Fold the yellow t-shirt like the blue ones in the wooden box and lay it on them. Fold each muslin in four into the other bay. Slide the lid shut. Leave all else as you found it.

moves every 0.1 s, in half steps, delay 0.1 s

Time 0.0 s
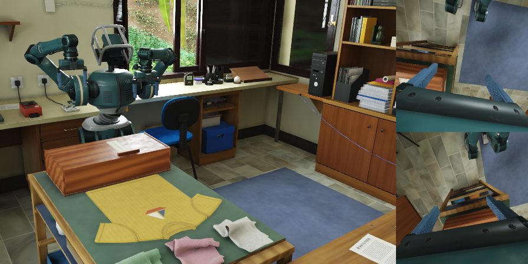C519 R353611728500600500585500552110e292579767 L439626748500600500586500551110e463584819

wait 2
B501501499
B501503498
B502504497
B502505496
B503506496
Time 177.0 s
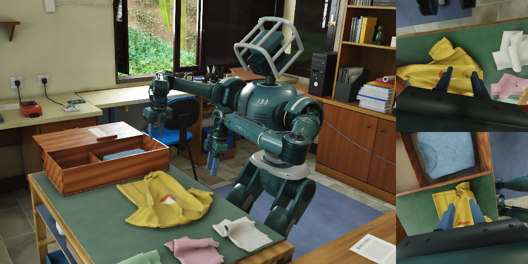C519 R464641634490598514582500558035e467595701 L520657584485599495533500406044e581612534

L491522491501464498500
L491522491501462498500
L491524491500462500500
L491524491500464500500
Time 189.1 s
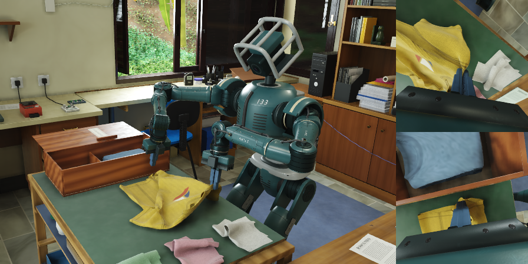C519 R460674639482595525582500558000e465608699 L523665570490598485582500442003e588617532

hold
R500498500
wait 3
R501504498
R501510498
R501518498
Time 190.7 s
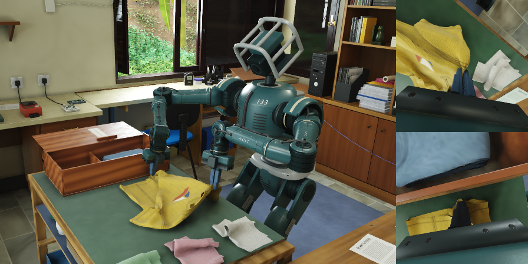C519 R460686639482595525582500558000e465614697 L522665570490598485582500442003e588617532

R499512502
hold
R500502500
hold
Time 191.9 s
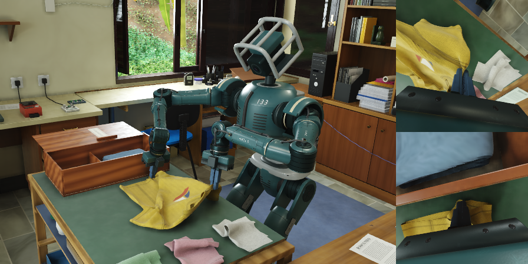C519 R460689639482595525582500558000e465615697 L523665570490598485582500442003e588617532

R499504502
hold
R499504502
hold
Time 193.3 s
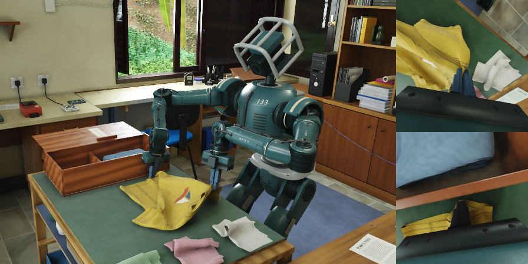C519 R459689640482595525582500558000e465615698 L523665570490598485582500442003e588617532

R496502507
R496502507
R496502504
R496502504
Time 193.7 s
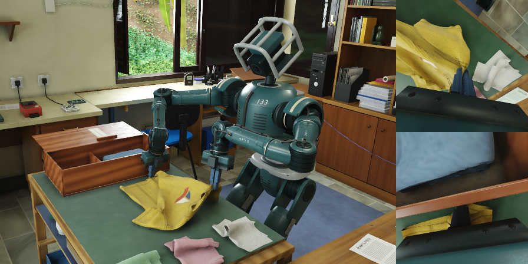C519 R458689642482595525582500558000e465615700 L523665570490598485582500442003e588617532

R497502505
R497502505
hold
R498502504
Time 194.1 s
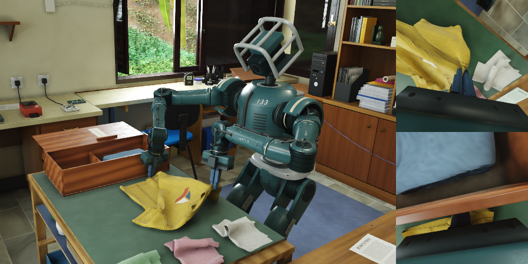C519 R458689642482595525582500558000e465615700 L523665570490598485582500442003e588617532

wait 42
R499502502
R496506503
R496508503
R498510504
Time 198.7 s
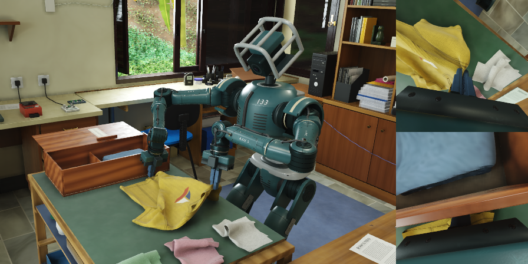C519 R458689643482595525582500558000e465615701 L523665570490598485582500442003e588617532

R496512504
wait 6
R498514504
R499512502
R500514500
hold
R501514498
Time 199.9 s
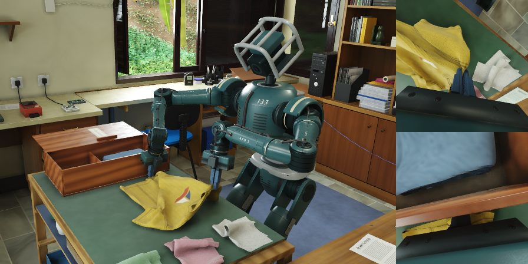C519 R458689643482595525582500557000e465615700 L523665570490598485581500442003e588617532

hold
R502514496
R503514495
hold
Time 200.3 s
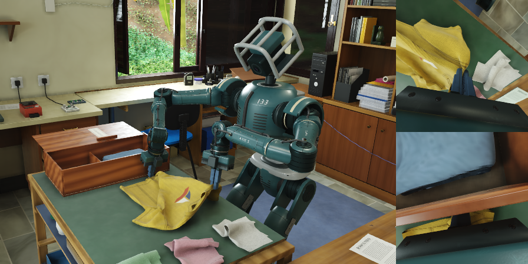C519 R458689643482595526582500557000e465615700 L523665570490598485581500442003e588617532

R505514494
R506516492
hold
hold
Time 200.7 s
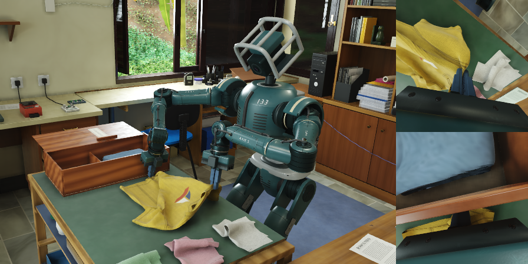C519 R458689643481595526582500557000e465615699 L523665570490598485581500442003e588617532

R506516492497498496500
R507514490
R508508488
R509500487
R510488485
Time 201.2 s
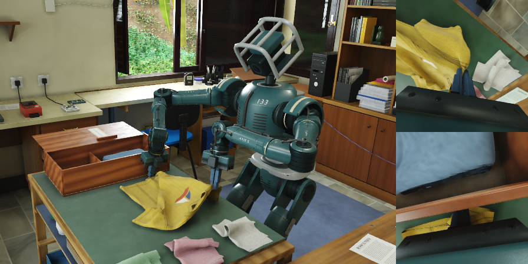C519 R458689642482595526582500558000e465615699 L523665570490598485582500442003e588617532

R509476487
R508468488
R508466488498500499500
R508464488
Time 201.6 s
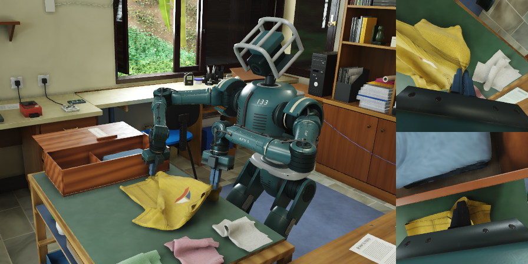C519 R460684639482595525581500558000e465613698 L523665570490598485582500442003e588617532

R508466488498500499500
R507470490
R506474492
R504480493
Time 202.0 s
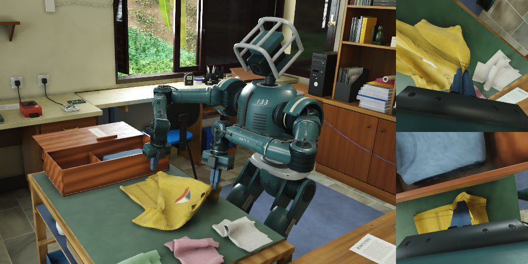C519 R462677637483595524581500558000e465611697 L523665570490598485582500442003e588617532

R503486495501500498500
hold
hold
hold
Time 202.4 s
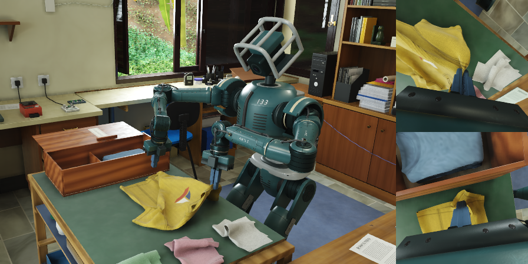C519 R462675636484596524581499558000e465610696 L523665570490598485582500442003e588617532

hold
hold
hold
R500502500
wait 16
R500502500498500499510 L500502500
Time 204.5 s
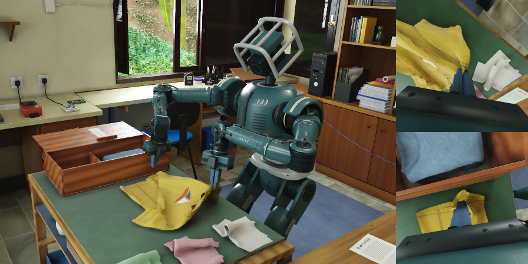C519 R462675636484596525581499558000e465610696 L523665570490598485582500442003e588617532

R499506502498500499527 L500504500
R497510505 L500506500501498498500
R496512507499500502536 L500508500
R496514507497500501500 L498508499
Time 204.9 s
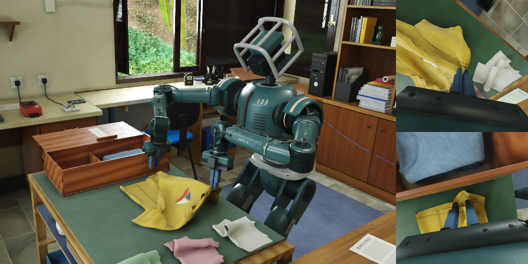C519 R462677637484596523581500558025e465611698 L522666570490599486582500443003e587617532

R496514507498500499525 L497508501
R497516505498500499500 L497508501
R496516503 L499506502
R498516504e500502504 L499506502
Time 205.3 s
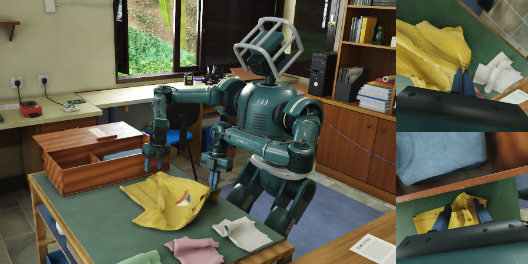C519 R461680638484596522582500558050e465613700 L522668571491599486582500443003e587618532

R498516504498500499500e500498504 L499504502
R496516503e500502504 L497504501
R496518503 L497504501
R499518502 L499504502
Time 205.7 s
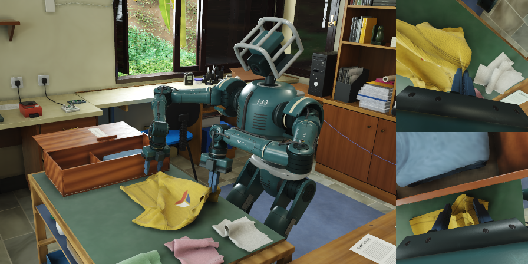C519 R460684639484596521582500558050e465613700 L521669571491599486582500443003e586619533

R499518502 L499502502
R500516500498500499500 L499502502
R500514500
R500512500
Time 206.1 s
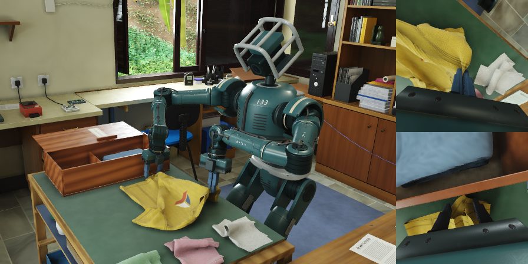C519 R460687639485597521582500558050e465615700 L521669571491599486582500443003e586619533

R500508500 L500500500
R500504500
hold
L500500500
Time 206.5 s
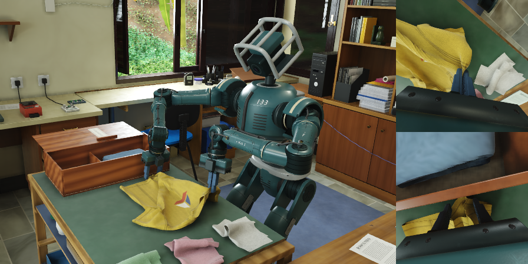C519 R460689639485597521582500558050e465615700 L521669571491599486582500443003e585619533

hold
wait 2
R500500500500500500490
hold
R500502500
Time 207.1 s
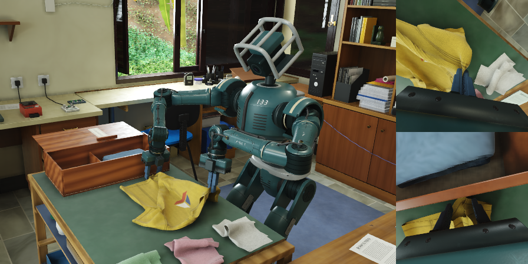C519 R460689639485597521582500558040e465616700 L521669572491599486582500443003e585619533

hold
R500502500
R500502500
R499502502
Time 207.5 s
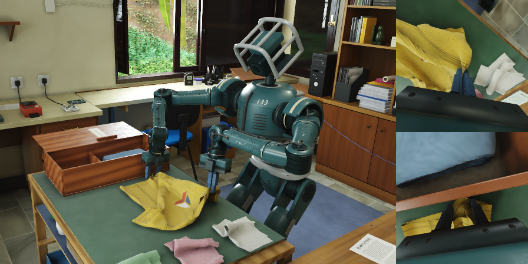C519 R460689639485597521582500558040e465616700 L521669572491599486582500443003e585619533

R499502502
R500502500
R500504500
hold
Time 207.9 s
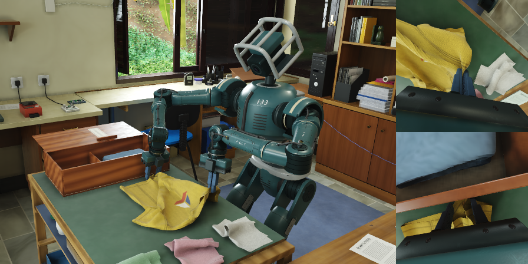C519 R460689639485597521582500558040e465616700 L521669571491599486582500443003e585619533

R500502500
hold
hold
hold
hold
hold
hold
R500500500
hold
R500502500
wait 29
R500502500500500500490
hold
hold
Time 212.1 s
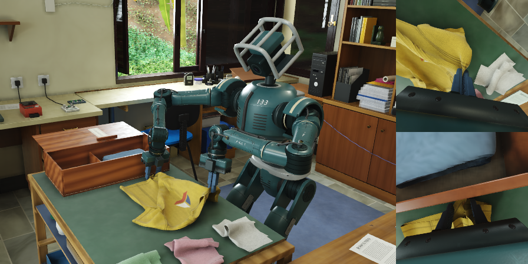C519 R460689639485597521582500558031e465616700 L521669572491599486582500443003e585619533

R500502500500500500497
hold
hold
R500502500500500500492
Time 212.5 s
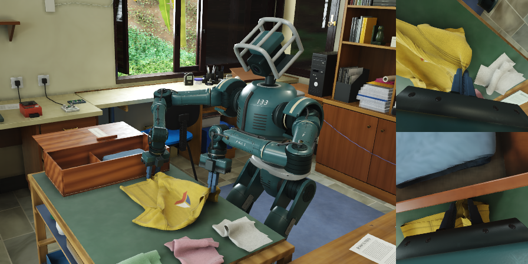C519 R460689639485597521582500558028e465616700 L521669572491599486582500443003e585619533

hold
hold
hold
R500502500500500500490
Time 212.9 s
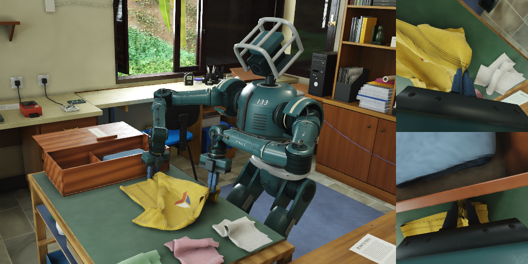C519 R460689639485597521582500558020e465616700 L521669572491599486582500443003e585619533

hold
hold
hold
R498500499500500500495
R498502499500500500495
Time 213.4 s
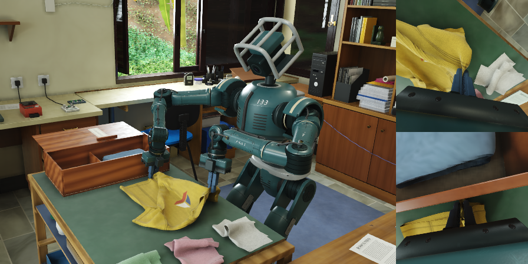C519 R460689639485597521582500558006e465616700 L521669572491599486582500443003e585619533

hold
hold
hold
hold
hold
hold
hold
hold
hold
hold
hold
hold
hold
hold
hold
hold
R500500500
hold
R498502499
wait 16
R500500500
hold
R498502499
hold
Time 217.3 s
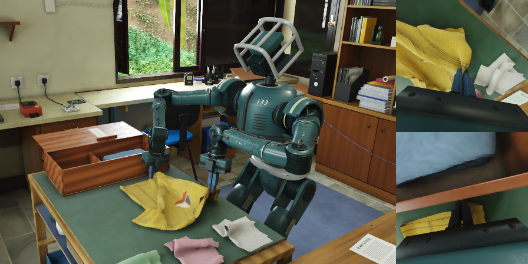C519 R460689639485597521582500558004e465616700 L521669572491599486582500443003e585619533

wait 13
R500498500
R500494500
R498490499
R498484499
R499478497
R501474498
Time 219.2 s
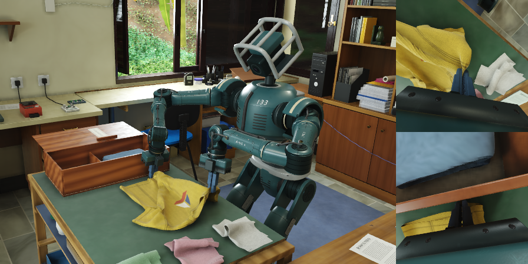C519 R460688640485597521582500558004e465616701 L521669571491599486582500443003e585619533

R502470496
R502470496
R502474496
R502474496
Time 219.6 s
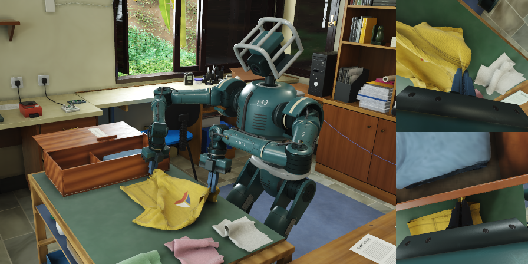C519 R460684640485597521582500558003e465613701 L521669572491599486582500443003e585619533

R503470495
R502474496
R502488501
R499494502
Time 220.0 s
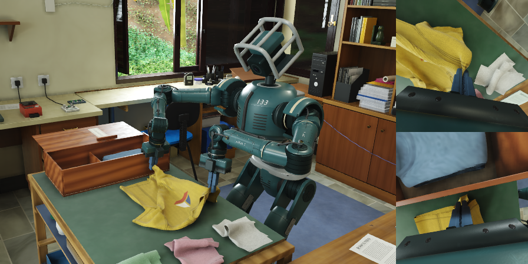C519 R460678639485597521581500558002e465611701 L521669571491599486582500443003e585619533

hold
hold
hold
hold
hold
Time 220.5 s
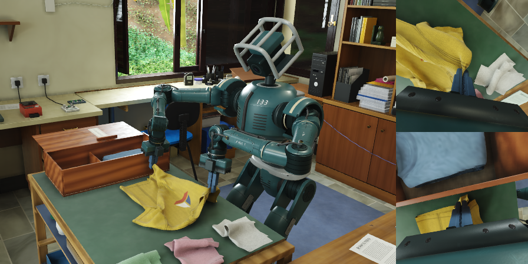C519 R460678639485597521582500558002e465611702 L521669572491599486582500443003e585619533

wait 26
R501498498
R501494498
R501490498
R503490499
R503490499
